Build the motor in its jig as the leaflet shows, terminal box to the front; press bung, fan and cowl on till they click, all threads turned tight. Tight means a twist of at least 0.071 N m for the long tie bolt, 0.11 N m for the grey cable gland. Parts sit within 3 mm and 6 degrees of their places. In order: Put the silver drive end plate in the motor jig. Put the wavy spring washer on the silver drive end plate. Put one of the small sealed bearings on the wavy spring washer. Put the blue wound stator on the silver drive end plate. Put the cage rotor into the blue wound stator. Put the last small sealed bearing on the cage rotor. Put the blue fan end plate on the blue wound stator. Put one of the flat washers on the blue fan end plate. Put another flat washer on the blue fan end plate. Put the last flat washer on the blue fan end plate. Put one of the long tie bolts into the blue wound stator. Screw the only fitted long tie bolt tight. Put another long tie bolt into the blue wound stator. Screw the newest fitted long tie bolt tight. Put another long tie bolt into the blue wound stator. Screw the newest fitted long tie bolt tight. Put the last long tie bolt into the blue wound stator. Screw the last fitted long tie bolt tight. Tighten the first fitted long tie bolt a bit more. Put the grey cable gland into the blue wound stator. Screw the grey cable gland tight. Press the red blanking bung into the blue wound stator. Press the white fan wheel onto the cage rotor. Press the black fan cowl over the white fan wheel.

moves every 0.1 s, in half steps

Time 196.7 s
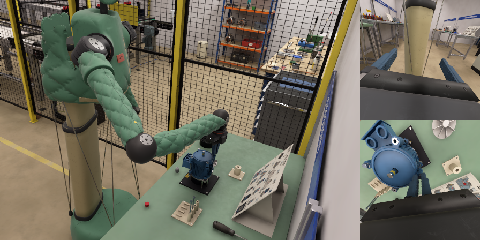C528 R560713559499600500577500564009e471650470 L395758717449496414415511551110e367653799

R498496499500556500500
R498496499501554498500
R496496499501536498500
hold
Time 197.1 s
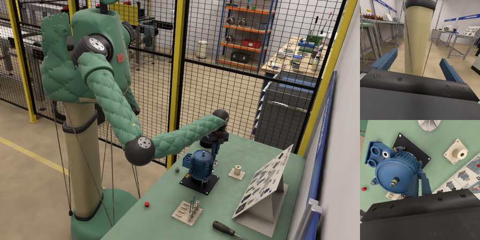C528 R560713559500600500594500534009e469653471 L395758717449496414415511551110e367653799

hold
hold
hold
R498496499500522500500
R498496499500544500500
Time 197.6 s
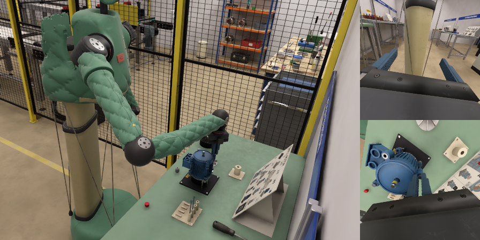C528 R560713559500600500596500528009e469654471 L395758717449496414415511551110e367653799

R498496499500552500500
R498496499500550500500
R499498497500532500500
R499498497500514500500
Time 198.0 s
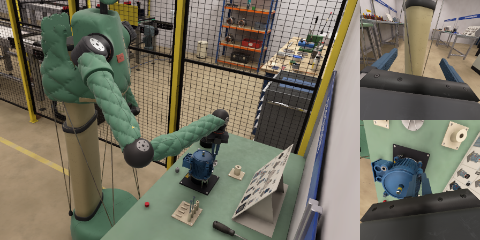C528 R560713559500600500600500496010e468657472 L395758717449496414415511551110e367653799

hold
hold
R499498497500500500510
R499498497500500500508
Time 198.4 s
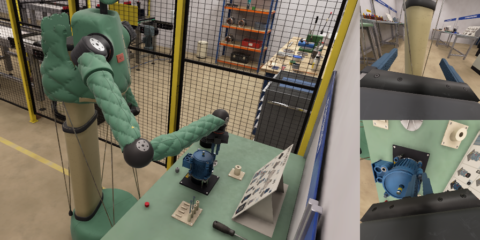C528 R560713559500600500600500495020e468657472 L395758717449496414415511551110e367653799

hold
hold
hold
R496496499
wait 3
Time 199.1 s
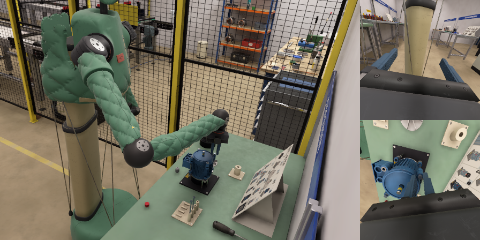C528 R560713559500600500600500495018e468657472 L395758717449496414415511551110e367653799

R495474490500492500500
R490454480500480500500
R482454458502458501500
R473468441502438501503e473450453
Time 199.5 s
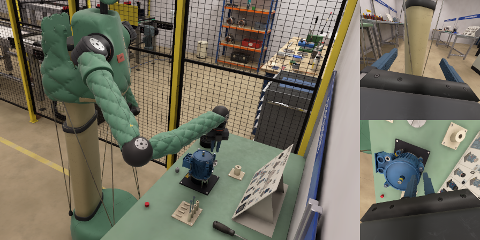C528 R558706555500600500599500511018e466652468 L395758717449496414415511551110e367653799

R469482427500426500500
R469492427500424500500
R469500427500424500500
R470504429500426500500
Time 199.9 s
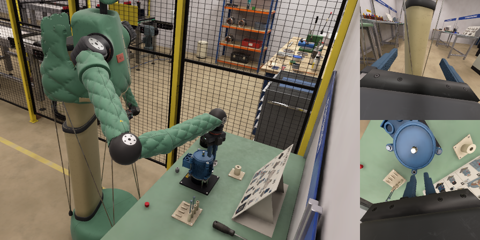C528 R552704540500600500579500561021e457643457 L395758717449497414414511551110e367653799

R470508429500424500500
R470508429500424500500
R468510429500424500500
R468512429502426501500
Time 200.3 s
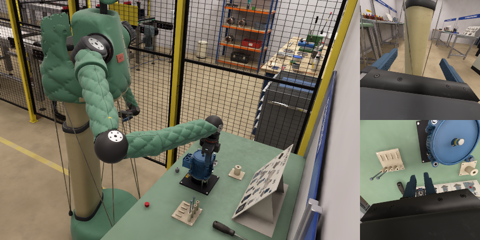C528 R546707525500600499535501594021e447636449 L395758717449496414414511551110e367653799

R468512429502424501500
R470512429500424500500
R470514431500426500500e459466476
R470514431500426500500
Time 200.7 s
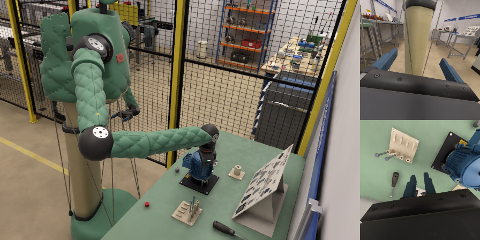C528 R540710510500600500481500598021e436629444 L395758717449497414414511551110e367653799

R470514429500424500500
R470514429500424500500
R470516429500426500500
R472518432500428500500
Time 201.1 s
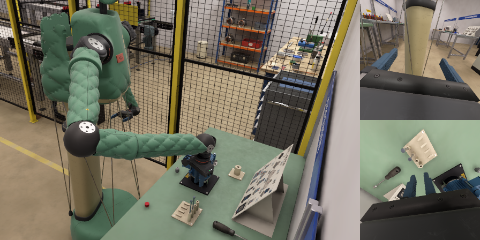C528 R534714495500600500432500574021e427623440 L395758717449497414415511551110e368653799

R475520448500442500500
R483518463500458500500
R490510480500476500500
hold
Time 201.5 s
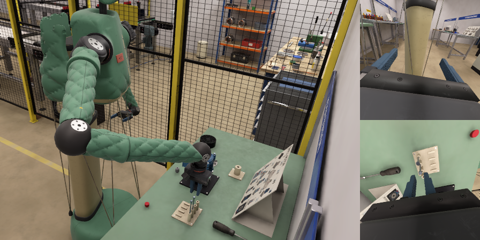C528 R531718486500600500412500548021e422621438 L395758717449497414414511551110e368653799

hold
hold
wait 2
R499496504
R498496506
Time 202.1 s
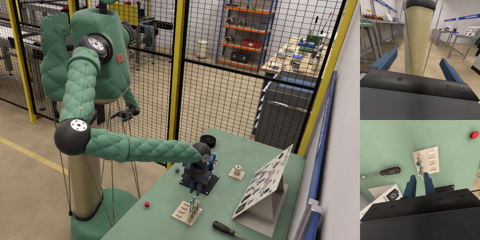C528 R531718486500600500412500548021e422621438 L395758717449497414415511551110e368653799

hold
hold
hold
R499514502
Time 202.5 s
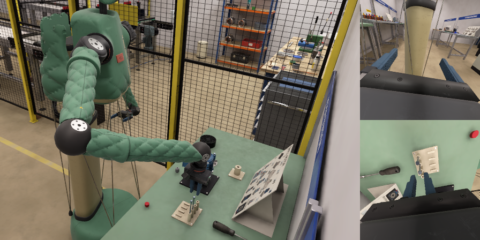C528 R531718487500600500412500548021e422621438 L395758717449497414415511551110e368653799

R499530502500502500500
R497534501
R498526499
R497514501
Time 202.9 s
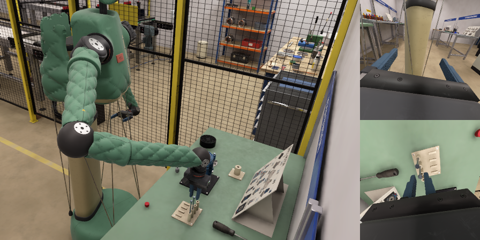C528 R531725487499600500412500548021e423624439 L395758717449497414415511551110e368653799

R497502501499500497479
hold
R497496501500500500500
hold
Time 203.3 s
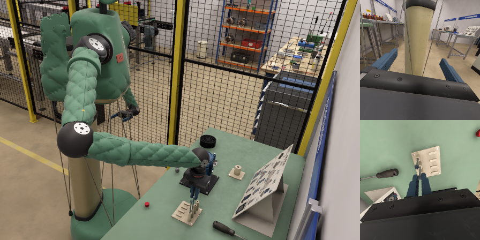C528 R531725487500600500412500548009e423624439 L395758717449497414415511551110e368653799

hold
hold
hold
R499470502
R499442502
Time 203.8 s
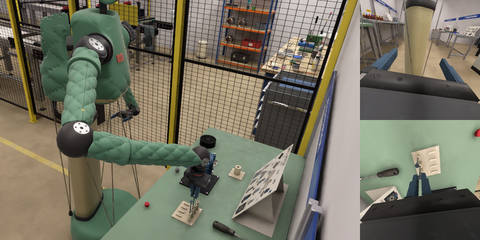C528 R531721487500600500412500548009e423624439 L395758717449497414415511551110e368653799

R498420499e492466491
R497410501500498500500
R502408507500490500500
R505414516500476500500
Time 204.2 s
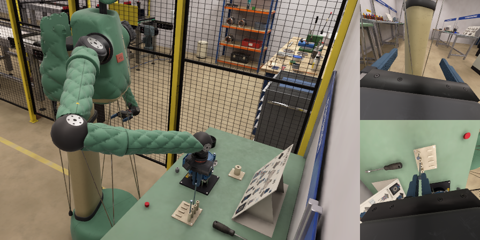C528 R531703488500600500410501544009e420617437 L395758717449497414414511551110e368653799

R513430532500454500500
R519450546500434500500
R521464553499424502500
R524466554500420500500
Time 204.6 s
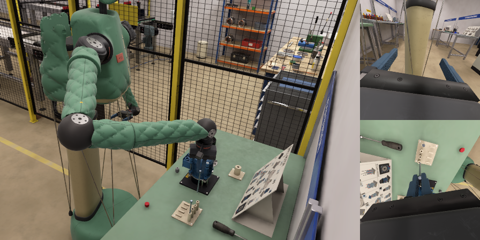C528 R536693497500600500400500497009e425616438 L395758717449497414414511551110e368653799

R523470554500422500500
R521470553500422500500e545500510
R521472553500422500500
R521474551500422500500
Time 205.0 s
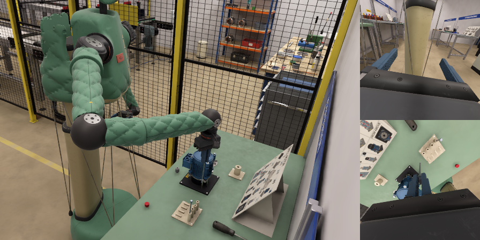C528 R540688508500600500418500443009e434616440 L395758717449497414415511551110e368653799

R523476554502422501500
R524474554500420500500
R523476554500422500500
R521476553500420500500
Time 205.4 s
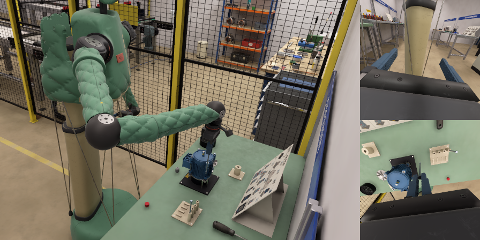C528 R546683519500600500463500407009e444618443 L395758717449497414415511551110e368653799

R519476550500422500500
R521478551500422500500e552498521
R521480551500424500500e552494521
R520484549500426500500
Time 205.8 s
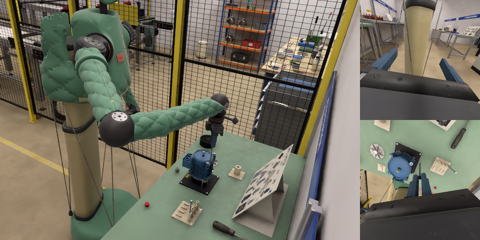C528 R551679530500600500519500402009e454617447 L395758717449496414415511551110e367653799

R516492541500440500500
R512498527500456500500
R504500514501476498500
hold
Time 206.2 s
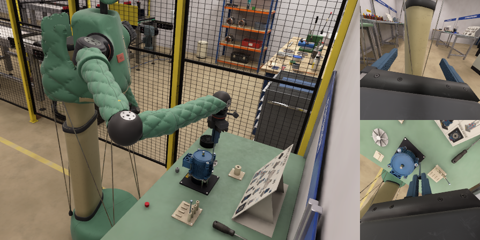C528 R553679536500600500545500411009e460618450 L395758717449496414415511551110e368653799

hold
hold
hold
hold
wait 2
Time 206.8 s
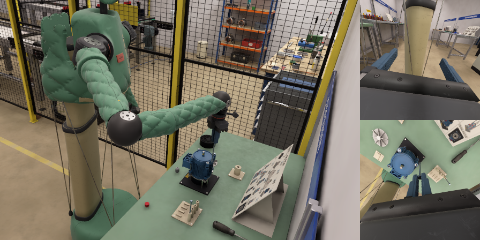C528 R553679535500600500545500410009e460618450 L395758717449496414414511551110e367653799

R499498497
R497498495
hold
hold
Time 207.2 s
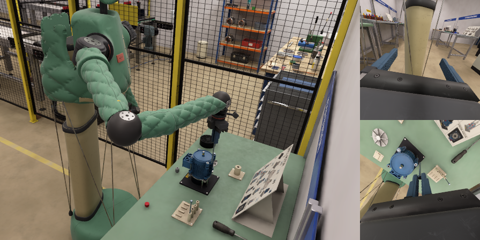C528 R553679535500600500545500410009e459618450 L395758717449496414415511551110e367653799

hold
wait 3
R489500507
R481504515
R477506520
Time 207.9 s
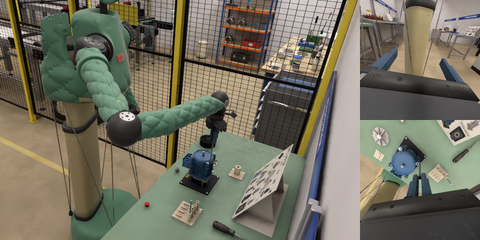C528 R551680537501600500544500410009e459618450 L395758717449496414415511551110e367653799

R479506519
R486508510
R493508502
R498510499
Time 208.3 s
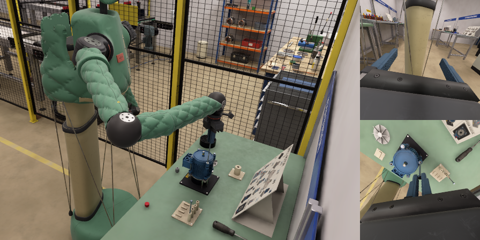C528 R549682539500600500545500410009e459619450 L395758717449496414415511551110e367653799

R498512499
R498508499
hold
hold
R498512499
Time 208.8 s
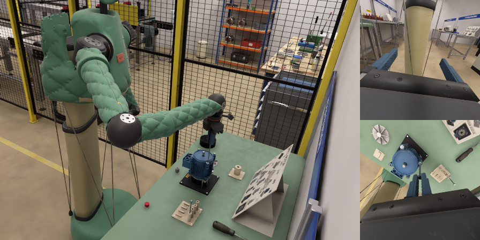C528 R549684539501600500545500410009e459620451 L395758717449496414415511551110e367653799

R499528497
R499538497
R499540497502500501500
R498546499
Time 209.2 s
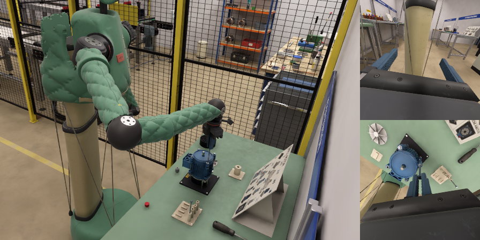C528 R549692539500600501544501410009e459623451 L395758717449496414414511551110e367653799

R498550499
R496552499
R498552499500500500500
R496552499
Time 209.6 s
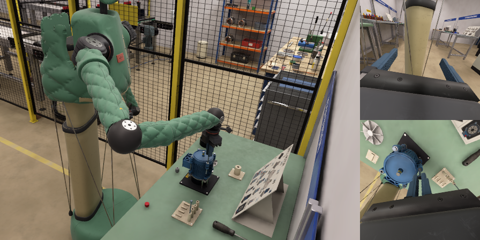C528 R549703539500600501544501410009e459628453 L395758717449497414415511551110e367653799

R498548499
R498538499
R496528501
R498512499
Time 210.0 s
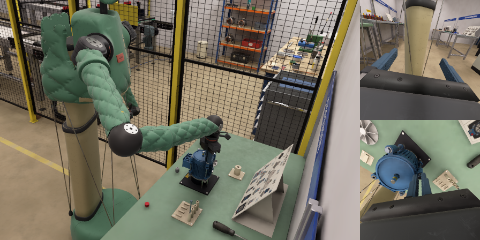C528 R549712539499600501544501410009e459631454 L395758717449496414415511551110e367653799

R498502499
hold
hold
R498500499500544500500e505504504
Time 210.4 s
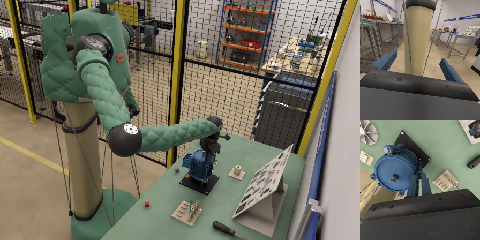C528 R549712539500600501541501409009e459631454 L395758717449496414415511551110e367653799

R497500501500590500500
R497500501500610500500
R498500499500614500500
R498500499500614500500
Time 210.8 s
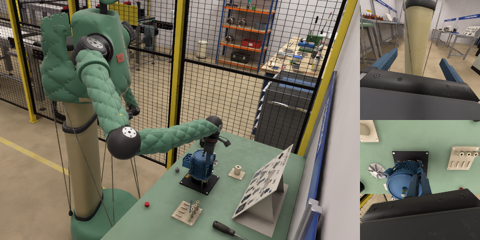C528 R549712539500600501464500407009e458635454 L395758717449497414415511551110e367653799

R500500500500614500500
R500500500501614498500
R500500500501614498500
R498500499501616498500
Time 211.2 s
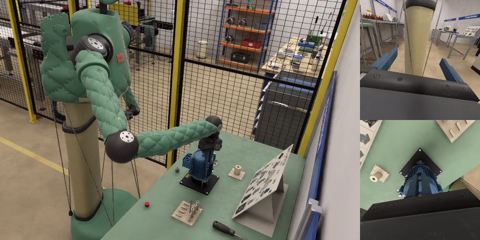C528 R549712539501600500407501464009e456640455 L395758717449497414415511551110e367653799

R498500499500616500500e496520507
R498500499500614500500
R498500499501612498500
R498500499501612498500
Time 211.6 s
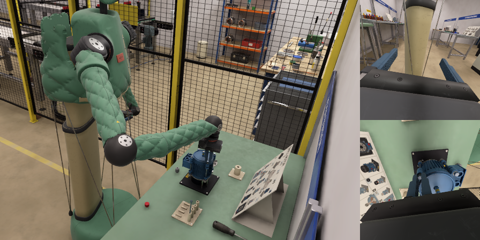C528 R549712539501600500410501543009e454644457 L395758717449496414414511551110e367653799

R498500499500614500500
R498500499500616500500
R498500499501614498500
R498500499501614498500
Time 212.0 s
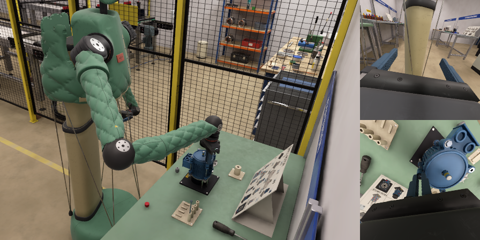C528 R549713539501600499471501596009e452650459 L395758717449496414415511551110e368653799

R498500499500616500500
R498500499500620500500
R498500499500620500500
R498500499500622500500
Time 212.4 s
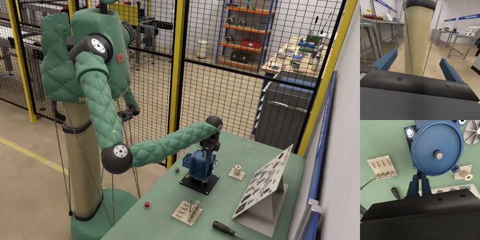C528 R549713539500600499554501584009e450657461 L395758717449497414415511551110e367653799

R498500499500620500500
R498500499500618500500e492534518
R497500501501620498500
R497500501500608500500
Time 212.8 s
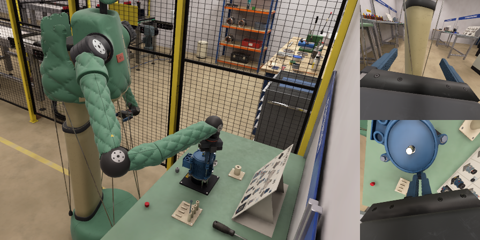C528 R549713539500600499599501515009e448664465 L395758717449497414415511551110e368653799

R497500501500564500500
hold
hold
R498498499
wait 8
R498498499500500500510
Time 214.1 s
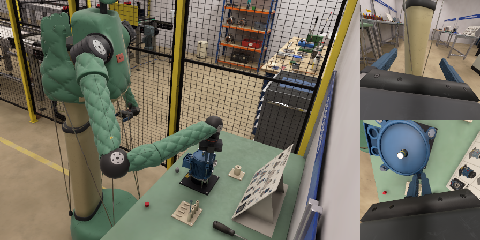C528 R549713539499600499600501496009e447667467 L395758717449496414415511551110e368653799

R497498501500492500509
R497498501502452501500
R498498499502408501500
R499496497500386500500
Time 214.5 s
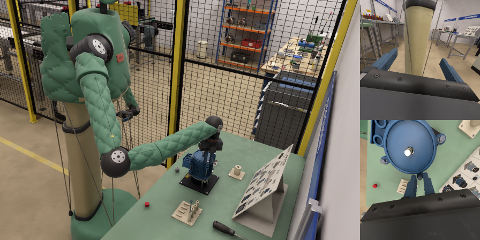C528 R549713539499600500596501529018e448664465 L395758717449496414414511551110e367653799

R499498497501380498500
R499496497502380501500
R496496499502380501500
R496496499500384500500
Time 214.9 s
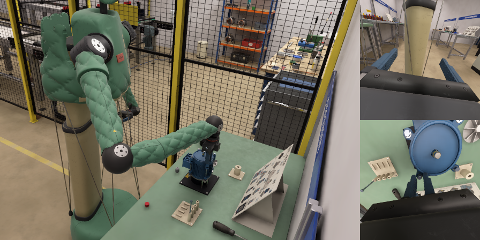C528 R549712539499600499538501592018e451656461 L395758717449496414414511551110e367653799

R496498499500386500500
R498496499502388501500
R499498497502386501500
R499498497502386501500
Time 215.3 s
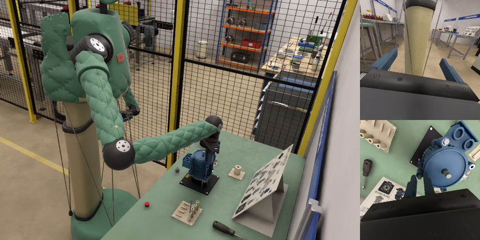C528 R549712539500600499458501591018e453650459 L395758717449496414415511551110e367653799

R498498499502386501500
R496496499500386500500
R498496499501384498500
R498498499502384501500
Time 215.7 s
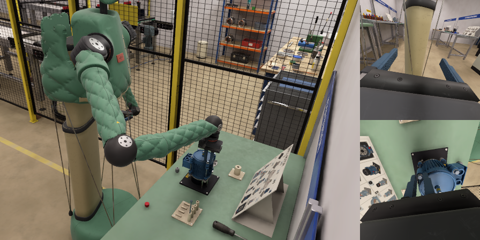C528 R549712539501600499404501529018e455644457 L395758717449496414415511551110e367653799

R496498499502388501500
R499498497500388500500
R499496497500388500500
R498496499500384500500e514474496
